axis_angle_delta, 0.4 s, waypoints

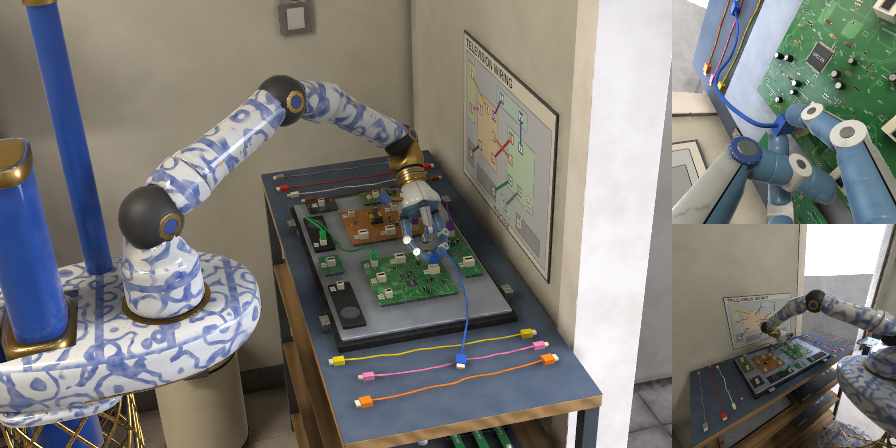R 590 95 75, 3 -76 -65, 1 65 -76, 23, tips 0 29 102, 14 2 149, -15 3 150. Base. Camera 119 -1454 1053, 15 86 -49, 98 -21 -6

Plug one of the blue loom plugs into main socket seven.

position: 0.0 0.0 -0.2; rotation: 1.00 -0.06 0.01 1.8; gripper: 0.8; thumb: 0.0 0.0 0.0; index: -1.2 0.0 -0.4; middle: 1.3 0.0 -0.5
base: 0.0 0.0 0.0
